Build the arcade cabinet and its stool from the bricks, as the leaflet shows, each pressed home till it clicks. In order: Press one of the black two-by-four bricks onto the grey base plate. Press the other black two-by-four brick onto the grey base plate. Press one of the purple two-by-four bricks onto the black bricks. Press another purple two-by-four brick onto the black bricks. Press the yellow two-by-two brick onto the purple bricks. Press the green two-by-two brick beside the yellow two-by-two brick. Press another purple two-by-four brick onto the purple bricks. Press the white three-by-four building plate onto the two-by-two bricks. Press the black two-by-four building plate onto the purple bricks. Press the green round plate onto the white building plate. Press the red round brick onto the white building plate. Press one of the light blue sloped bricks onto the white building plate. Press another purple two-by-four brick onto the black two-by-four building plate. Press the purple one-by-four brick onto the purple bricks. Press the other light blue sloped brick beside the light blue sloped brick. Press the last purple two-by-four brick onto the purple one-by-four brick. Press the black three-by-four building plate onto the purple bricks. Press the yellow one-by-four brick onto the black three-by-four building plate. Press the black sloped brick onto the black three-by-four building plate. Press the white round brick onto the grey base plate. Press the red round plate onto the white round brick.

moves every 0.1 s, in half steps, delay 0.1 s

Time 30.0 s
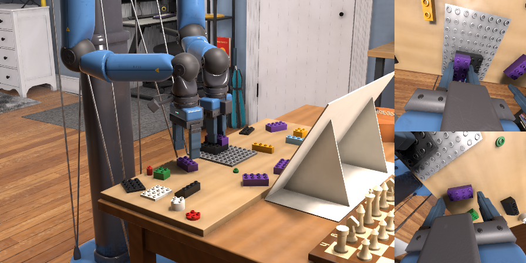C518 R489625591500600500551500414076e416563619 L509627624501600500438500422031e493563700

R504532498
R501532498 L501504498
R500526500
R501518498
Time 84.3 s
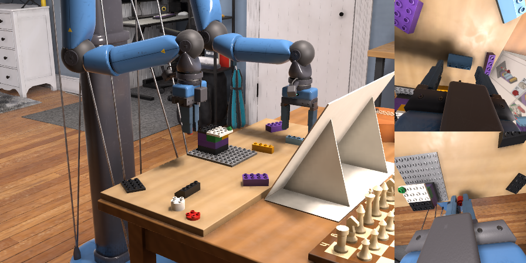C518 R494611598499600499442499418015e419563616 L571625637500600499581500441075e511561686

R576514548503506500500
R551520531
R527516514501502498500
R510506502
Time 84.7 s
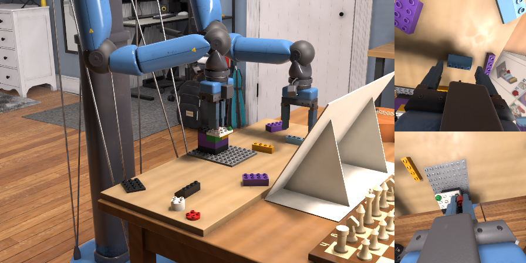C518 R510613609499600500438499421015e433563614 L571625638500600499581500441075e511561686

hold
hold
R503508500
R503512500
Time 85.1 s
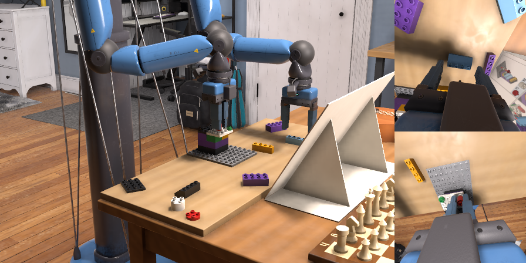C518 R511613609500600500438500422015e434563614 L571625637500600499581500441075e511561686

R503514500
R501512498
R501508498
hold
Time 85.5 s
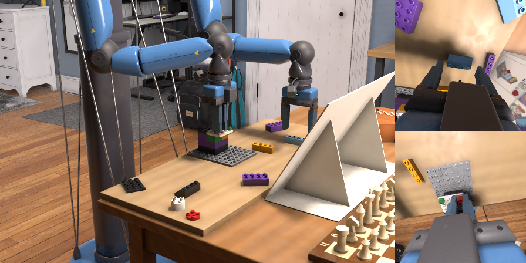C518 R511615609500600500438500422015e434563614 L571625637500600499581500441075e511561686

hold
R501510498
R501512498
R501514498
R501516498
hold
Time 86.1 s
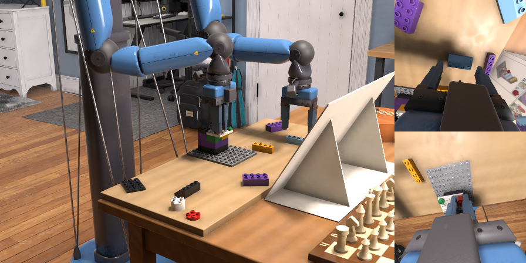C518 R511615609500600499438500422015e434563614 L571625638500600499581499441075e511561686

hold
R501512498
R501508498
R502508497
hold
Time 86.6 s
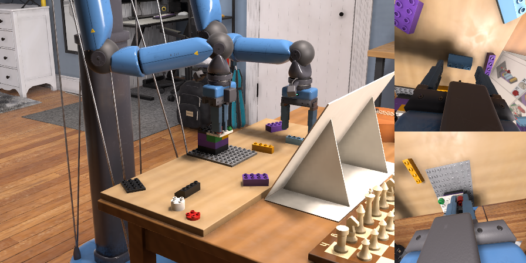C518 R511615609500600500438500422015e434563614 L571625637500600499581500441075e511561686

hold
hold
R504508498
R504510498
R502512497
